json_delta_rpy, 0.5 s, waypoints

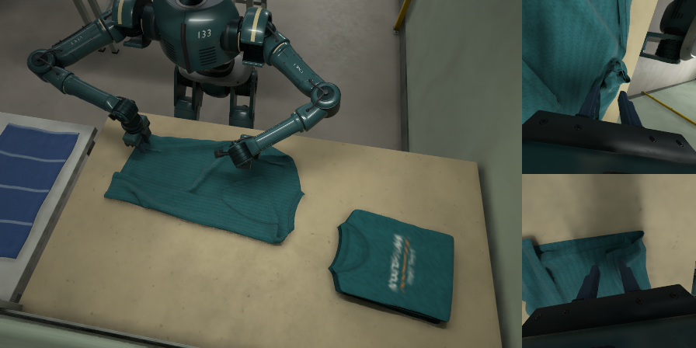R 356 -151 838, -2 -1 -100, -100 2 2, 35. L 319 246 876, -58 0 -81, -81 0 58, 35. Base. Camera 964 414 1934, -47 -9 -88, -21 98 1

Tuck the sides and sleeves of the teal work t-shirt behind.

{"right": {"position": {"x": 0.1, "y": -0.3, "z": -16.4}}, "left": {"position": {"x": -24.1, "y": -3.4, "z": -32.1}, "rotation": {"roll": 0.0, "pitch": 0.0, "yaw": 0.1}}, "base": {"forward": 0.0, "left": 0.2, "turn_left": 0.0}}
